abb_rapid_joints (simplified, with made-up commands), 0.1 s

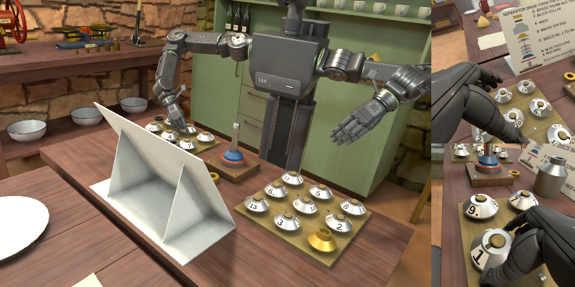R joints 55 89 -88 114 132 -38 -39, 340 -278 794, -34 41 -85, 77 63 0, 44, tips 13 2 105, 13 79 106, 6 37 59, -8 34 53, -18 32 48. L joints 131 87 -123 107 115 -55 15, 472 330 1012, -9 -49 -87, -98 17 0, 81, tips 13 10 103, 18 -89 104, 3 -90 105, -11 -90 102, -24 -88 86. Torso joints 649. Base. Camera 1342 441 1346, -78 -45 -45, -53 84 8
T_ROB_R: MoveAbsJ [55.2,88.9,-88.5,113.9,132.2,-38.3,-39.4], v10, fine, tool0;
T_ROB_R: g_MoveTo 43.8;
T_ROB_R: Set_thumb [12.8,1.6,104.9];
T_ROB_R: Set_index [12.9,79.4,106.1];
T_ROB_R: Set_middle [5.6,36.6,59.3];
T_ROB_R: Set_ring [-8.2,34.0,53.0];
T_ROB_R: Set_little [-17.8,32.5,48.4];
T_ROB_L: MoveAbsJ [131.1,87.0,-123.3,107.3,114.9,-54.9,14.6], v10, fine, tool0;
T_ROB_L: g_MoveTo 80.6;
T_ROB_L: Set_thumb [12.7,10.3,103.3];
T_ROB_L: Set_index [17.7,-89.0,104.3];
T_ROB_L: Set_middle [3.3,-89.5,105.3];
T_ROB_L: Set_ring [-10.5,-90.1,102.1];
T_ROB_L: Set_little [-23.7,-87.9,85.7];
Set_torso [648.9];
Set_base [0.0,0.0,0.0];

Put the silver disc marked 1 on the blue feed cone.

T_ROB_R: MoveAbsJ [56.5,90.7,-86.9,116.1,131.1,-40.0,-36.4], v100, fine, tool0;
T_ROB_R: g_MoveTo 29.0;
T_ROB_R: Set_thumb [13.4,11.5,105.4];
T_ROB_R: Set_index [13.4,67.7,107.1];
T_ROB_R: Set_middle [5.6,36.6,56.6];
T_ROB_R: Set_ring [-8.2,34.0,51.0];
T_ROB_R: Set_little [-16.8,32.5,47.0];
T_ROB_L: MoveAbsJ [131.1,87.1,-123.3,107.4,114.9,-54.9,14.6], v10, fine, tool0;
